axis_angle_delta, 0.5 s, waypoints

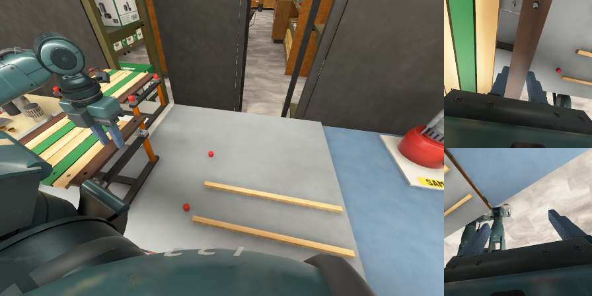R 329 -378 259, 0 0 -100, 0 -100 0, 110. L 257 455 198, 0 -1 -100, 29 -96 1, 34. Base. Head 30 45. Camera 100 40 511, 62 35 -70, 49 -87 0

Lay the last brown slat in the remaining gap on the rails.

right position: 0.0 0.0 0.0
left position: -0.7 3.0 -1.5; rotation: 0.91 0.35 0.22 0.6; gripper: 0.0
base: 0.0 0.0 0.0
